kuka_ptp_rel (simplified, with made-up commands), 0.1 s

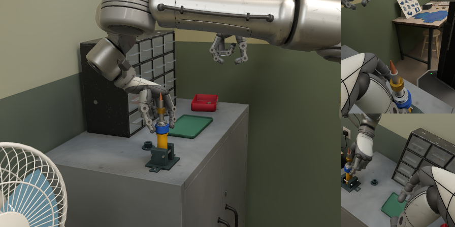R joints 69 66 -49 126 -104 69 -121, 493 -96 1139, -9 23 -97, 93 37 0, 16, tips 16 28 122, 18 74 124, 7 47 80, -11 43 71. L joints 89 52 -95 87 145 -75 -65, 554 168 1009, -38 14 -92, 34 94 1, 25, tips 14 -22 134, 16 -80 135, 7 -47 80, -11 -43 71. Torso joints 779. Base. Camera -66 1000 1364, 55 -78 -30, -82 -57 -2

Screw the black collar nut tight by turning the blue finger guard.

R: PTP_REL {A1 -0.02, A2 0.05, A3 0.02, A4 -0.03, A5 0.06, A6 -0.04, A7 -0.07}
L: PTP_REL {A1 1.07, A2 4.11, A3 -2.64, A4 5.54, A5 -0.44, A6 10.49, A7 8.64}
L: GRIP(25.4)
